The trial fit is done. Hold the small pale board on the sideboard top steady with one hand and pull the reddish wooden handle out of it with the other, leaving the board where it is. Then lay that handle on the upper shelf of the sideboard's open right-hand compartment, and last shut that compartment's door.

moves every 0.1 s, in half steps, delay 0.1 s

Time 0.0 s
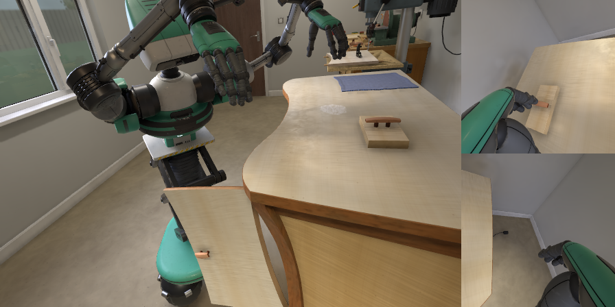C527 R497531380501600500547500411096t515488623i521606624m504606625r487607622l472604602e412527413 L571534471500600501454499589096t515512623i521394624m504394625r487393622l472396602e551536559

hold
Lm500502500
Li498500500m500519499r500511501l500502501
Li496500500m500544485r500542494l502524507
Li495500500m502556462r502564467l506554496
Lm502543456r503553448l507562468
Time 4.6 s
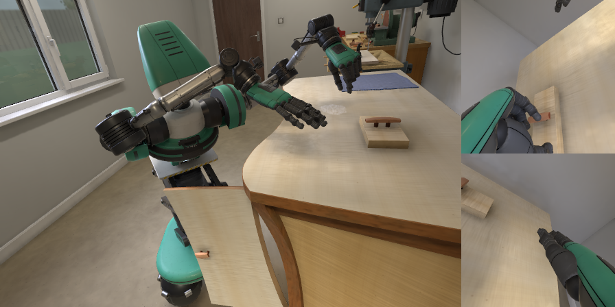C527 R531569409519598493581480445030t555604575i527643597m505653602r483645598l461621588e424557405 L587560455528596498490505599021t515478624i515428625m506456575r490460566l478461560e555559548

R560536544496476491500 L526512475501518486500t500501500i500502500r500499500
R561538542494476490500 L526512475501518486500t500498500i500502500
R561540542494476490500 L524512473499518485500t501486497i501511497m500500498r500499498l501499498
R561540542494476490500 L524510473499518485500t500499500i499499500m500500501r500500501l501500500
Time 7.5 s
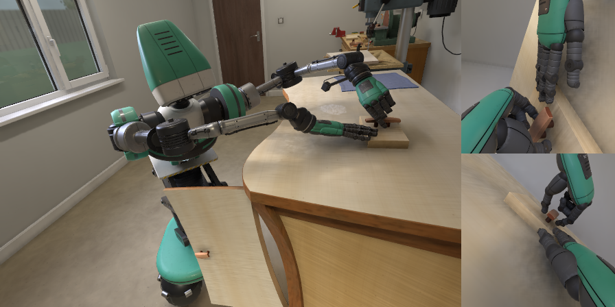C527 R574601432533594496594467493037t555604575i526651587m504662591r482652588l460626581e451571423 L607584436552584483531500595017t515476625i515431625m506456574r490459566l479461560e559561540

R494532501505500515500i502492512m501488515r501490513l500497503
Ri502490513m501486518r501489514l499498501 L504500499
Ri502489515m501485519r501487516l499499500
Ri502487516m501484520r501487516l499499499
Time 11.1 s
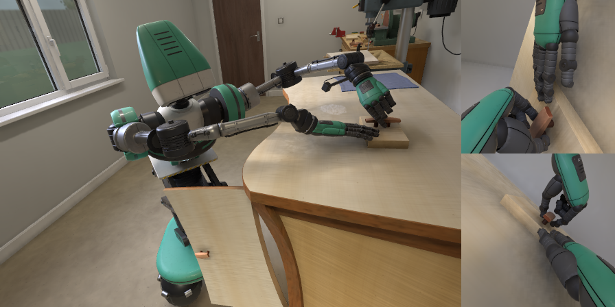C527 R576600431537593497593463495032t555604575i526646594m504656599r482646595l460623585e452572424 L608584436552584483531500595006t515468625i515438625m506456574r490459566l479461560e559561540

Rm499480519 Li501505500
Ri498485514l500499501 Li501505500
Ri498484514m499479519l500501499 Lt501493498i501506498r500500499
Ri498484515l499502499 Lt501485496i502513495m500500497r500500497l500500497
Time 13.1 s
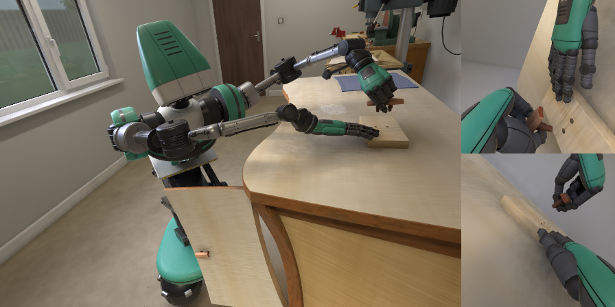C527 R576599431537593497593462495030t555604575i527644597m504654601r482645598l460623585e452572424 L608572436552584483531500595000t515459622i518450623m506455562r490457556l478458551e558555538

Rm499476520 Lt502489497i501510496
Rr500488511 L505506495t501491497i498509496
Lt501489496i500510495
Lt502487495i501512495
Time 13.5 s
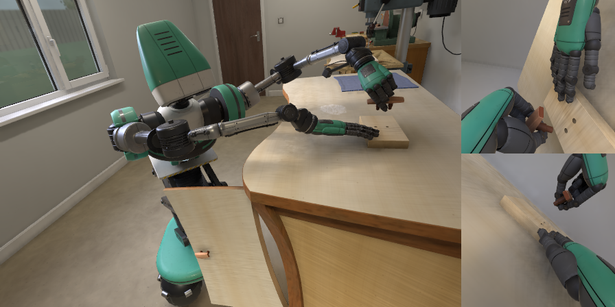C527 R576599431537593497593462495030t555604575i527644597m504654601r482645598l460623585e452572424 L608572436552584483531500595000t515460623i518450624m506455562r490457556l478458551e558554538

Ri498483514m499475521 Lt502484494i502515493
L506508493t503481492i503518491
L508510493
Ri498483515
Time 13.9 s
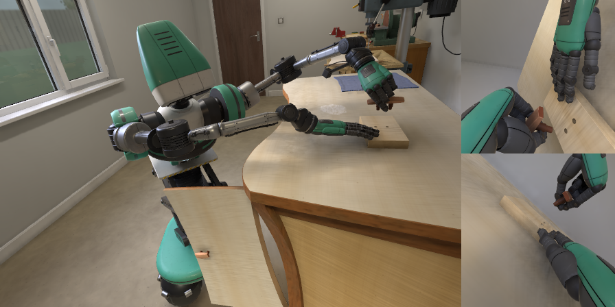C527 R576599431537593497593462495030t555604575i527643596m504654601r482645598l460623585e452572424 L608572436552584483531500595000t515459623i517450624m506455562r490457556l478458551e558554537

Ri498482515
hold
Ri498482516m499474521
R495530493502504517500 Li504518491
R498500498502504502500i498482516r501489511
R479476491502506498500r501490510
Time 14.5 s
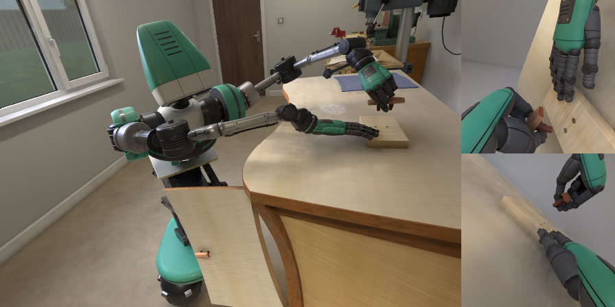C527 R576598431539592496592460495026t555604575i526640601m504650606r482641602l460623585e451571422 L608573436552584483531500595000t515459623i517450624m506455562r490457556l478458551e558555537

R447464482503508505500i499490508r501492507
R422462471502510509500i499498502m499491506r500505495 L485496501500502500500
R415466467501510506500i501511491m499500500r499511489 L468494505500508500500
R412476462501510504500i502514487m501515488r499512488 L458496507500512500500
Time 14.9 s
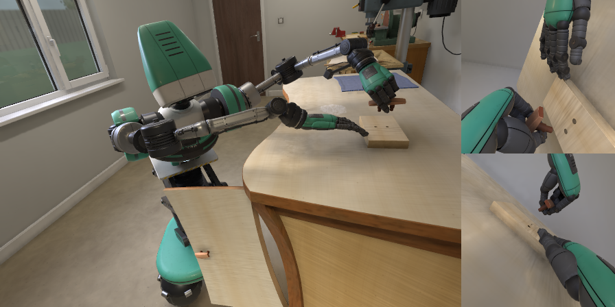C527 R564591426540591495591459489010t555604575i525628611m503630621r483635607l460623585e438564411 L607572435552584482532500595000t515459623i517450624m506455562r490457556l478458551e558556539

R410484460502512502500i502514487m501521483 L451498508500514500500
R411488458502512502500m501518484 L447496509502516500500
R411492458502512502500m501510491r500501499 L445494509502516500500
R410494460502514502500m500504496 L447494507500514500500t504478490i504521489
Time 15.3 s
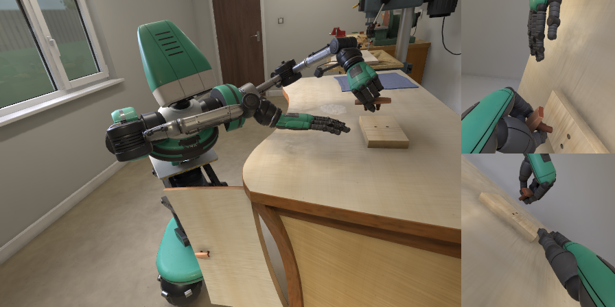C527 R546587417540591491589459481028t555604575i527643597m504651604r482644598l460623585e420561402 L596571437550584477542500591000t515459623i517450624m506455562r490457556l478458551e558560543

R412496461502514502500 L454496506500512500500t504475488i505524487
R437498470502510502500 L470498506502510502500t504481492i504518491
R470500485 L487500503
Li504518491
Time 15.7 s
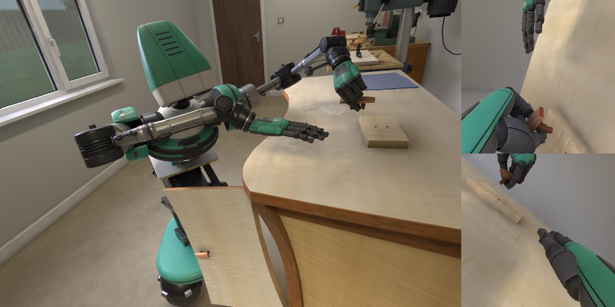C527 R530586410539592489588460474030t555604575i527644597m504654602r482645597l460623585e408561399 L587570438548584473550500587000t515459623i517450624m506455562r490457556l478458551e558562544

L502504500500500500500
hold
hold
hold
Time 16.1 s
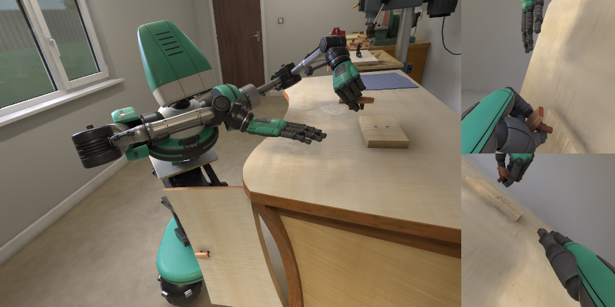C527 R530586410538592489588461474030t555604575i527644597m504654602r482645597l460623585e408561399 L587570438547584473550500587000t515459623i517450624m506455562r490457556l478458551e558562544

L500500500
L498498502
L495496503
hold
L498500502
hold
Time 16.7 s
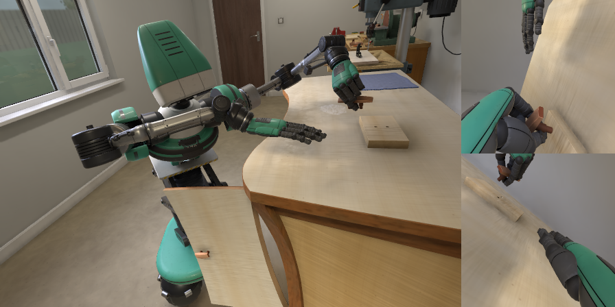C527 R530586410538592489588461474030t555604575i527644597m504654602r482645597l460623585e408561399 L587570439547584473550500587000t515459623i517450624m506455562r490457556l478458551e558563544

hold
L500498500
R500490502e500496502 L500488502e497486503
R497472503498500500500e499486506 L497472503498500500500e494468507
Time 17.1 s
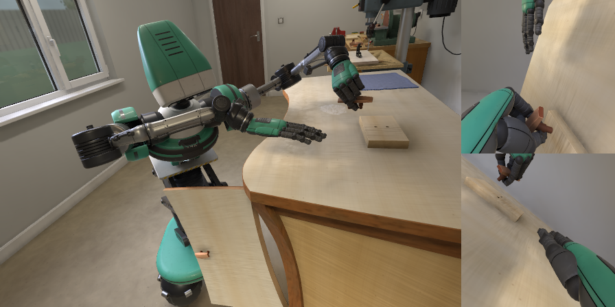C527 R530585410538592489588461473030t555604575i527644597m504654602r482645597l460623585e408560399 L587569439547584473550500587000t515459623i517450624m506455562r490457556l478458551e558562545

R497456505e497470512 L497458505e489446512
R497452503498500500500e497462514 L497450505e488434510
R500448502e499462516 L497446503e489432506
R500454500e497462514 L500454500e490438506
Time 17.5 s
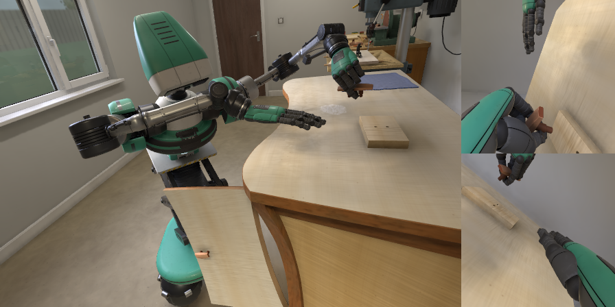C527 R530574411538592487588460474030t555604575i527644597m504654602r482645597l460623585e407553402 L586558440548583472550501587000t515459623i517450624m506455562r490457556l478458551e556548547

R500462500e497462514 L500460498e492442507
R500464500e497462516 L500462500e492442508
R500458500e497456516 L500458500e490438508
R498462500e497458516 L498462500e490442506
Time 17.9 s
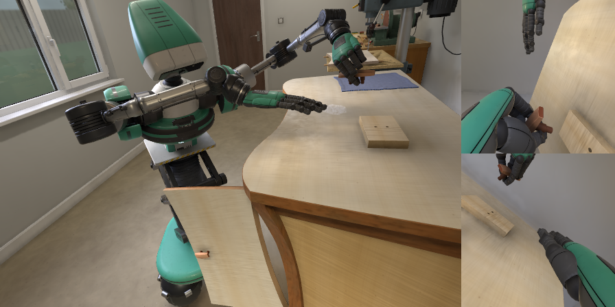C527 R530565411538592488588460474030t555604575i527644597m504654602r482645597l460623585e407543405 L586548440548583472550501587000t515459623i517450624m506455562r490457556l478458551e554534548

R498466500e497464514 L500466500e493448505
R500464498e499464514 L502464498e493448505
R500462498e499462514 L500462498e493446503
R500464500e499462514 L498462500e493448503
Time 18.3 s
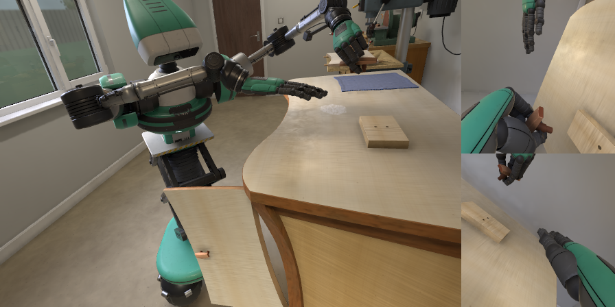C527 R530557410538592488588460474030t555604575i527644597m504654602r482645597l460623585e406535408 L586540440547584472550501587000t515459623i517450624m506455562r490457556l478458551e552522548

R500466500502500500500e499464514 L500464498e496452501
R500472498e499466512 L500472498e496454499
R501482496e500474510 L503484497i504519490e498462502
R501496496e501492504 L503496497502500500500e500482498
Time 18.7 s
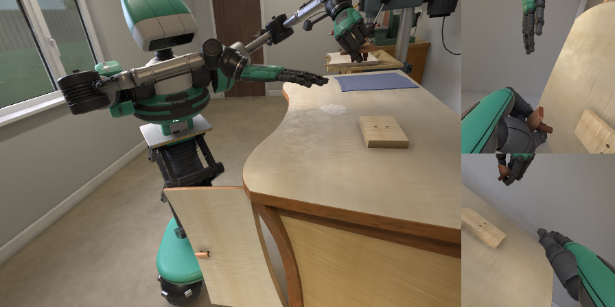C527 R530551410538592489588461474030t555604575i527644597m504654602r482645597l460623585e406528411 L586534439547584472550501587000t515459623i517450624m506455562r490457556l478458551e551513548

R500502498500500500500e504504501
R500504500e504508499
Re500498500
hold
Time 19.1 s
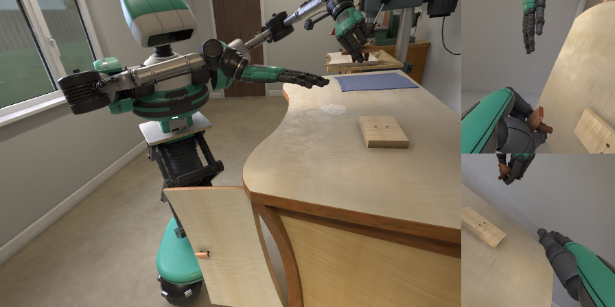C527 R530552410538592489588461474030t555604575i527644597m504654602r482645597l460623585e406529411 L587535439547584473550500587000t515459623i517450624m506455562r490457556l478458551e551512548

R496498501 L495496505498500500500
R475516493495502493500 L478490526490508500500
R448538485491502484500 L459484548481516502500
R430550481488502479500 L439496546479520502500t504479491i504520489
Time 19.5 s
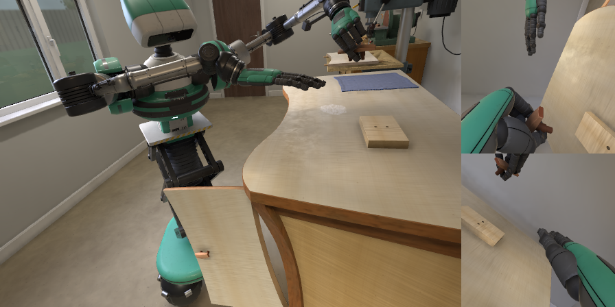C527 R525555408543589485585455474030t555604575i527644597m504654602r482645597l460623585e399532409 L582533444545582464555506584000t515459623i517450624m506455562r490457556l478458551e552520555

R425554480488500479500 L426514531478520499500t504476489i505523487
R425556478490498481500 L420536509478518497500t505473487i506526485
R425558476493494484500 L420554493477514495500t505472486i506527484
R424556473495490487500 L428568482477508495500t505474487i505525485
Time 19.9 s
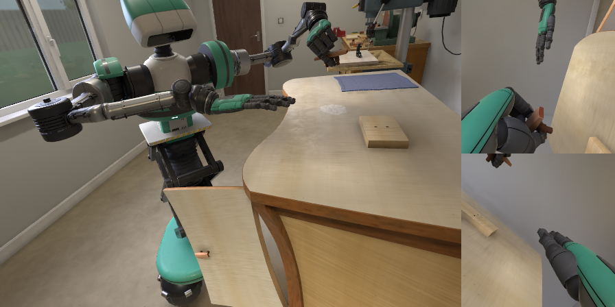C527 R509567403556580479578441480030t555604575i527644597m504654602r482645597l460623585e378546408 L565540446541573445565519573000t514459623i517451624m506455562r490457556l478458551e552548561

R424554471496488489500e411546524 L435576478474504496500t504480492i503518491r500499500e472602514
R424552471499484494500e421522526 L442580473474502498500i504518491e466588517
R426550472500478498500 L449580471474500498500e462578516
R438540474502478500500 L453568471476500499500i503519490
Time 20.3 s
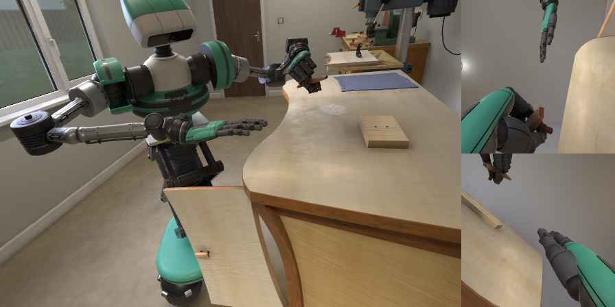C527 R493578397563576485576436491030t555604575i527644597m504654602r482645597l460623585e360549413 L553557439542559431567531568000t514459623i517450624m506455562r490457556l478458551e545568564

R448532474503480503500 L458558477480502500500t504478491i504521489
R452528475505480505500 L460550479482504500500t505480491i504520490
R446538476505480505500 L443552478479508502500
R439554481505478507500 L424552473475510501500
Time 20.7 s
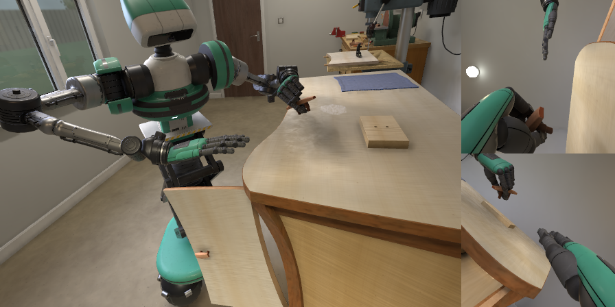C527 R481586393563578497578437501030t555604575i527644597m504654602r482645597l460623585e358532414 L542568434540548422569541560000t515459623i517450624m506455562r490457556l478458551e539578565

R436566486505480507500 L410542472476512499500
R438570493503482507500e494516501 L402530473478514499500
R443576498503486505500e492528500 L399520474477516501500t505477490i505523488
R446576503503488505500 L398512478477516501500t505474488i505525485
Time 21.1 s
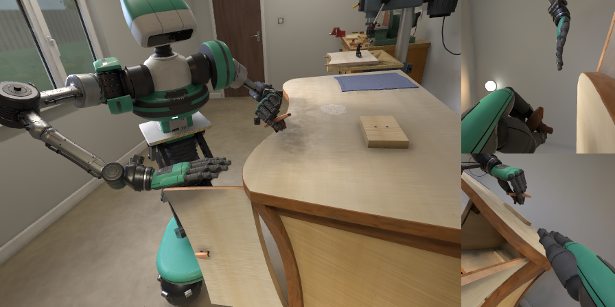C527 R468602391560580507579440510030t555604575i527644597m504654602r482645597l460623585e357534414 L521575427531533411574551545000t515459623i517450624m506455562r490457556l478458551e533587562

R450576505502488502500 L398512482479516504500t505471486i506528483
R451578508502490502500 L397516486478514506500
R451580510502492502500 L403530493482510508500t506471485
R452580512502492502500 L411548503485506513500
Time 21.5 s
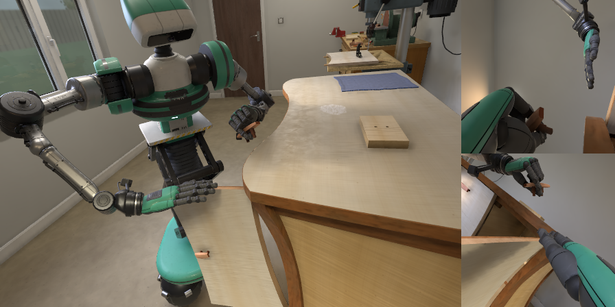C527 R457619393558580512579441515030t555604575i527644597m504654602r482645597l460623585e357541414 L498579424522519404575559529000t514459623i517451624m506454562r490457556l478458551e528594558

R454578513502494500500 L433570518488500518500t506472486i505526484e493504505
R456578513500494500500 L457588529493494521500t506478491i504520489e493498515
R456580515 L479594538498488520500t506475489i505523487e489496524
R456580515500496502500 L494594546500486520500t506472486i505526484
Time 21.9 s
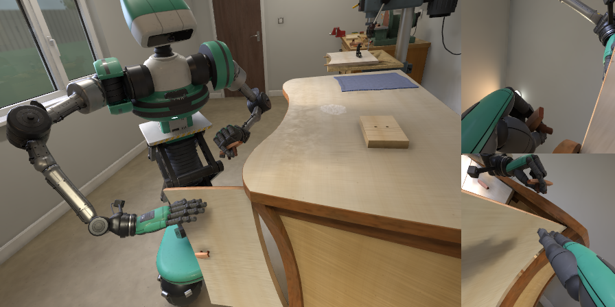C527 R447636396558580515578440518030t555604575i527644597m504654602r482645597l460623585e358550414 L488596430524517404564571528000t514460623i517451624m506454562r490457556l478458551e525595561

R456582515502496500500 L508590547502484519500t506470485i506527483
R457582517502496500500 L523586544504482519500
R457580517500496500500 L539576535504480519500
R460578516 L552566526502478519500t507470485
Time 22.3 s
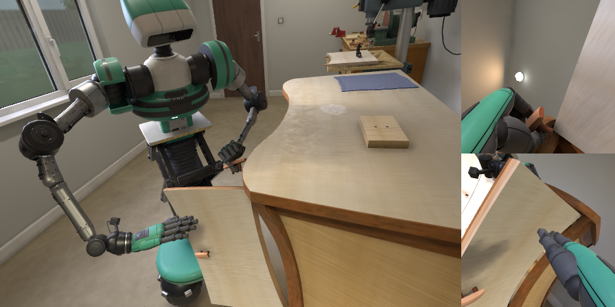C527 R437654399557580517577440520030t555604575i527644597m504654602r482645597l460623585e362561416 L493615440533523408549579537000t514459623i517451624m506454562r490457556l478458551e521594566

R466568515 L563556512502476517500
R472556514500498502500 L571548501504476517500
R484532509 L579540493507474516500e485512495
R493512503 L581538487507474514500
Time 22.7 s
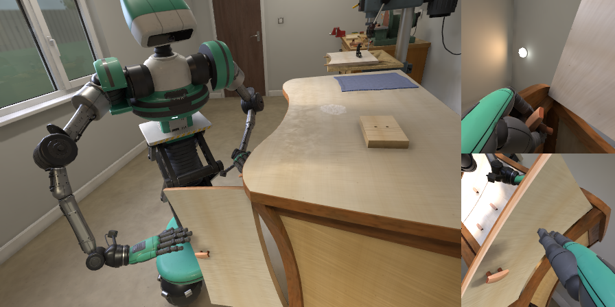C527 R431666402557580518577440521030t555604575i527644597m504654602r482645597l460623585e365571418 L508627441545530416531583547000t514459623i517451624m506454562r490457556l478458551e517596566

L580534482507474514500
L578534482509472514500
R500498500 L575534477509472514500
L573536475512474513500t508470485
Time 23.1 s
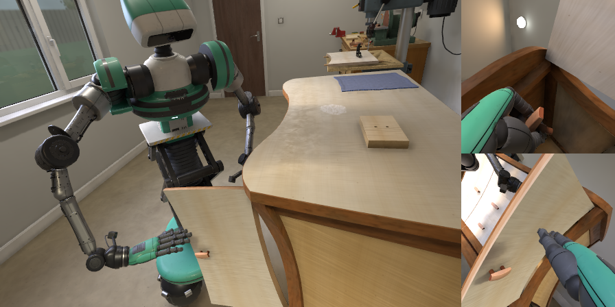C527 R431667402557580518577440521030t555604575i527644597m504654602r482645597l460623585e365571418 L525635437557540428512582556000t514459623i517451624m506454562r490457556l478458551e512601563

L571536473512476513500
L570536468512476513500
L569536464512474513500i506527484e471528447
L570538462512474511500
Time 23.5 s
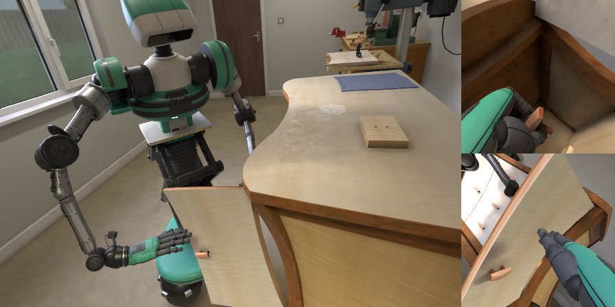C527 R431666402557580518578441521030t555604575i527644597m504654602r482645597l460623585e365570418 L541644431565551443494578563000t514460623i517451624m506454562r490457556l478458551e506607553

L566538461512474509500
L561534462512476509500
L540520474509484506500
L515506489
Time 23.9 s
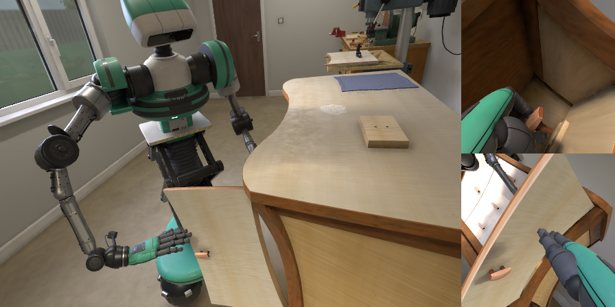C527 R431667402557580518578441521030t555604575i527644597m504654602r482645597l460623585e365570418 L554652425570559459479572567000t514459623i517451624m506454562r490457556l478458551e501611539

Lt507471486i506526485
L500498500t506479491i504519490
L500500498
L517522487506490501500
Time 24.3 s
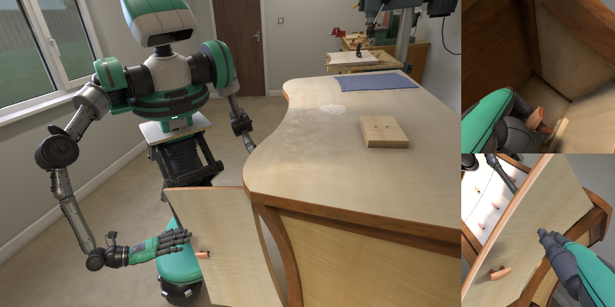C527 R431666402557580518577440521030t555604575i527644597m504654602r482645597l460623585e365570418 L554652424570559459479571567000t515460623i517451624m506454562r490457556l478458551e501611539

L537548473513480505500e499504430
L551552464515476505500t506477490i504521489e515496413
L557542465515478505500t506474488i505524487e517488412
L542536476511486504500t507471486i506526484
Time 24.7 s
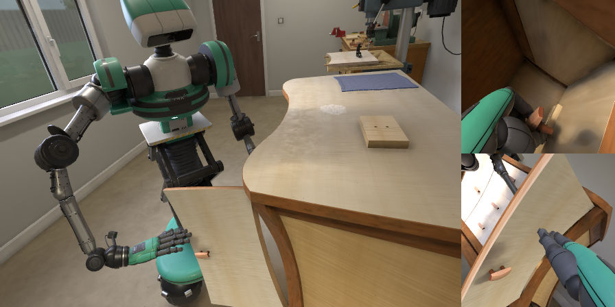C527 R431667402557580518578441521030t555604575i527644597m504654602r482645597l460623585e365570418 L564662418573564477466564569000t515459623i517451624m506454562r490457556l478458551e503610522

L521536488505492503500t506474488i505524486
L509532496t503489496i502511495
L503524497t500501500i500499500
L502514498t500501500i500499500
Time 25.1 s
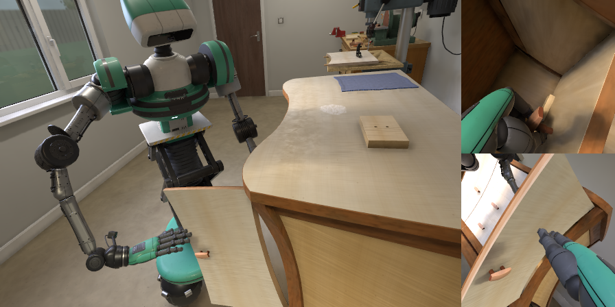C527 R431666402557580518577441521030t555604575i527644597m504654602r482645597l460623585e365570418 L568669417573566481463562569000t514460623i517450624m506454562r490457556l478458551e504608513

Lt501502500i500498500
Lt501503500i500498500
L500504502t501506500i500495500
L500502502t501514501i498488501m500503505r500501502l500501501
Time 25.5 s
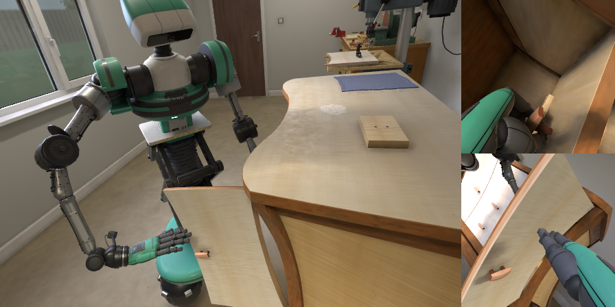C527 R431666402557580518577440521030t555604575i527644597m504654602r482645597l460623585e365570418 L568669416573566481463561569000t514461623i517447624m506454561r490457556l478458551e504608513

L500498502t501523501i498482501m500502510r500502506l501502505
L499498506t501527501i498483501m500503511r500502504l500502504
L498500510t502526500i499489500m500500511r500502506l501502506
L495500515t503525501m500499509r500501505
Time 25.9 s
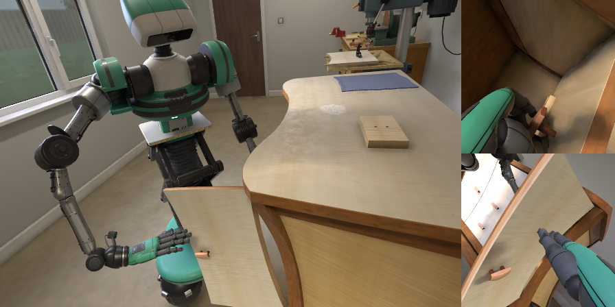C527 R431666402557580518577440521030t555604575i527644597m504654602r482645597l460623585e365570418 L567667417573566481463562569017t514474622i515428625m506458573r490459561l478460555e504609515

L491500521t503523501i500498500m500499502r500501505l501501504
L486502526t503521501r500500502
L485502530t504519501r500500501
L485504530t504517501m500500499e498506536
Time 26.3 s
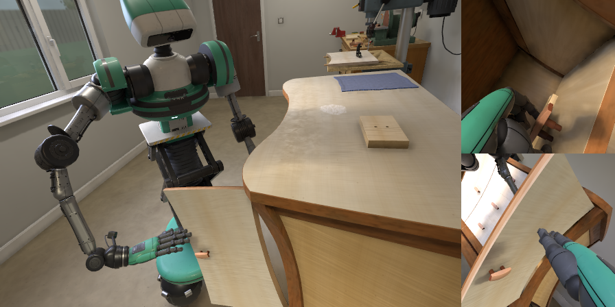C527 R431666402557580518577440521030t555604575i527644597m504654602r482645597l460623585e365570418 L565666421573566481463562569028t514484623i515426625m506456575r490460565l479461559e502610521

L486504528t504514502m500500499e505504536
L489494522
L492478517t504512501
L489458512498502500500t503508500
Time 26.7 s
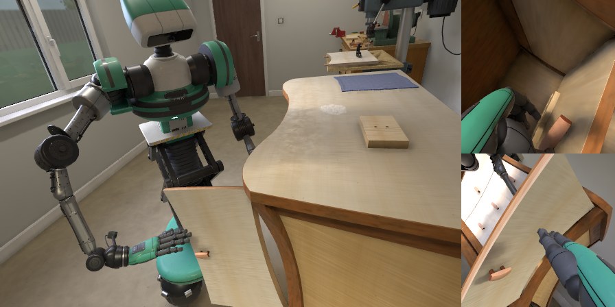C527 R431667402557580518577441521030t555604575i527644597m504654602r482645597l460623585e365570418 L563663425573566481462561570037t517494625i515426625m506456574r490460566l479461559e501612528

L485442511497506497500t501498500
L466442513493512496500t498488500
L448450515489518496500t497486500
L437468517485520495500
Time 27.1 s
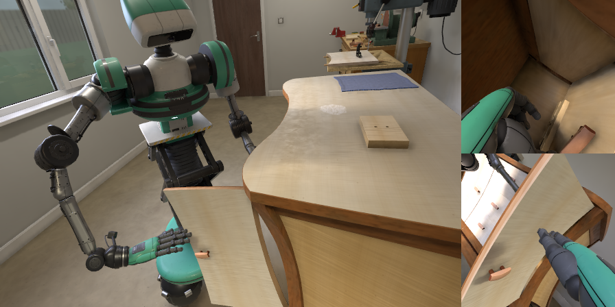C527 R431666402557580518577440521030t555604575i527644597m504654602r482645597l460623585e365570418 L555651427572563472470565569030t516487625i515426625m506456574r490460566l479461559e499612539

L438486519485522495500t499494500
L456496513491516496500
L482500506
L498500502
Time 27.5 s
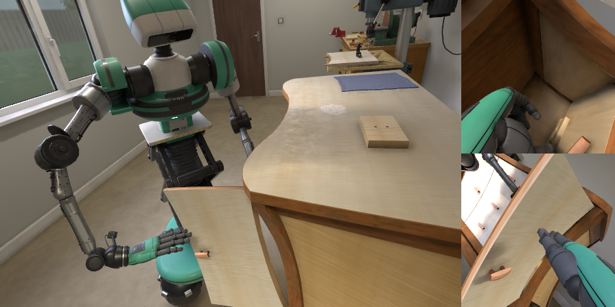C527 R431666402557580518577440521030t555604575i527644597m504654602r482645597l460623585e365570418 L546649430570559460479571567025t516481625i515426625m506456574r490460566l479461559e500610546

hold
L498502502
L482520517500508492500
R500500502 L463544537500518482500e533484528
R507500524 L455554556499524475500
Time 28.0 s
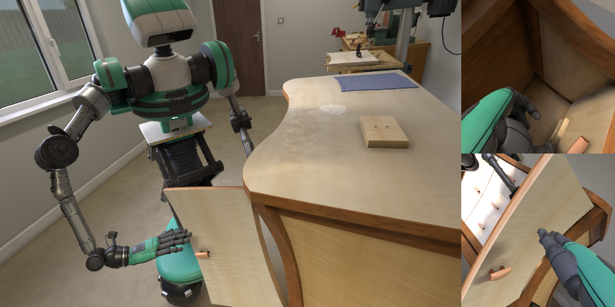C527 R431666402557580518577440521030t555604575i527644597m504654602r482645597l460623585e365570418 L543652432571556457485572568025t516481625i515426625m506456574r490460566l479461559e503609549

R515502554500500498500 L459548565499526475500
R525500575498498498500 L463542574501526476500
R535496585498496500500 L467536579501526476500
R545492585500492502500 L471530586499526475500
